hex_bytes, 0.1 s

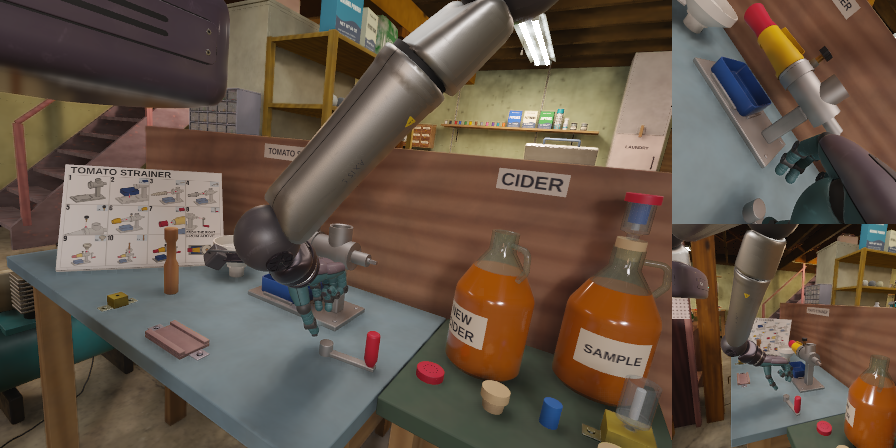R -3 277 556, 27 94 21, 21 -27 94, 44, tips 15 17 125, 24 76 126, 6 76 126, -10 40 66, -21 39 60. Camera 1110, 2 21 98, 100 -9 0

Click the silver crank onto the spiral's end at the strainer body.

7FA7FE8368008008008C7800800800800800800800800800800800800800800800
